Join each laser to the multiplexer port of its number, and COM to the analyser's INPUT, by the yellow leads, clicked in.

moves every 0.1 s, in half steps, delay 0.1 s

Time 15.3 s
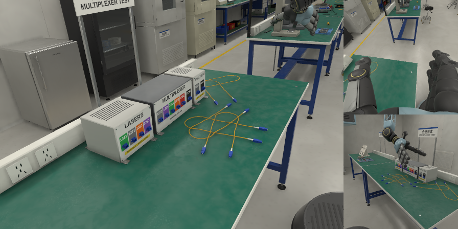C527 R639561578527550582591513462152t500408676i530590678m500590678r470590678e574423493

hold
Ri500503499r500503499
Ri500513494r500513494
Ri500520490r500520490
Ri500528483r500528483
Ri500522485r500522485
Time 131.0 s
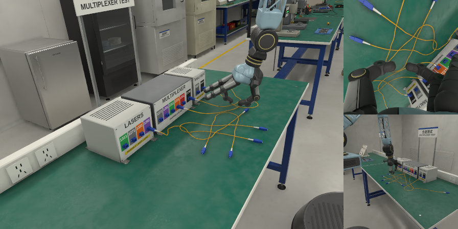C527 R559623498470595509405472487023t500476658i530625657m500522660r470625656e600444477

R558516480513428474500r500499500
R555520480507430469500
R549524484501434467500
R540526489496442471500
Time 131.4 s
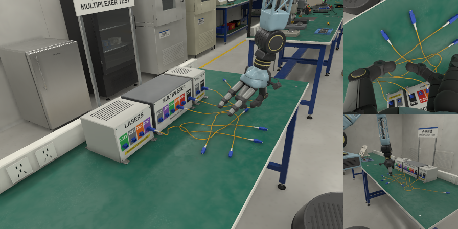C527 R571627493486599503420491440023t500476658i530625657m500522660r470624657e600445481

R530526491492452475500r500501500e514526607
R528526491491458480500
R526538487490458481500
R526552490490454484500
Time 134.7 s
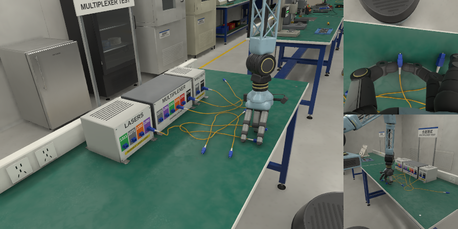C527 R581650490505600493449496414006t500483656i530620661m500512658r470621660e591466502

R500500497t500521488i500492506m500468477r500492506
R500498500i500492506r500492506
R500490500i500492505m500468476r500492506
R502482501i500492505r500492506
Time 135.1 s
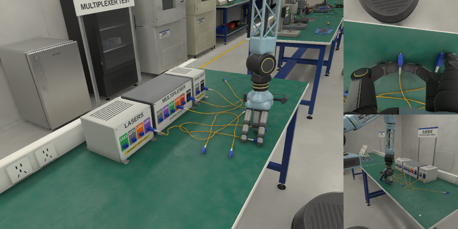C527 R580650490505600492449496414006t500483656i530612667m500512659r470616664e592465503

R503476500i500492505m500467475r500492505
R500472500i500492505r500492505
R500474500r500492505
R500478500i500496502r500492505
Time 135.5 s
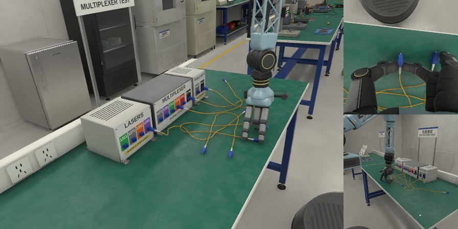C527 R581645490505600492449496414006t500484656i530602674m500512659r470606671e595461504

R500486500
hold
Ri500499500r500499500
hold
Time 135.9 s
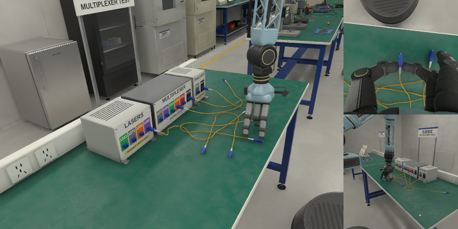C527 R581642490505600492449496414006t500484656i530599675m500512659r470599675e597459504

Ri500498501
Ri500512493r500512493
Ri500521487r500521486
Ri500521486r500520486
Ri500518486r500517486
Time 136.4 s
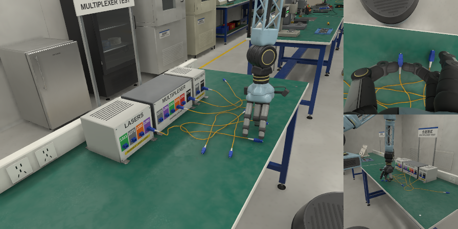C527 R581642490505600492449496414006t500484656i530612667m500512659r470613666e597459504

hold
Rr500506495
hold
hold
